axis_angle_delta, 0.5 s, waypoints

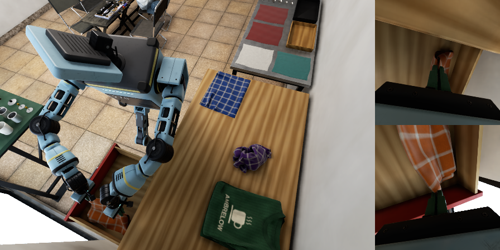R 613 -140 780, 24 -12 -96, 96 -16 25, 2. L 644 73 786, 27 5 -96, 95 -17 26, 3. Base. Camera 654 488 1852, -48 -16 -86, -22 97 -5

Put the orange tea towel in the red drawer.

right position: -6.2 1.1 -7.2; rotation: -0.18 -0.98 0.05 5.2; gripper: 0.0
left position: -6.1 1.2 -7.2; rotation: -0.13 -0.62 -0.77 7.9; gripper: 0.2
base: 0.0 0.0 0.0
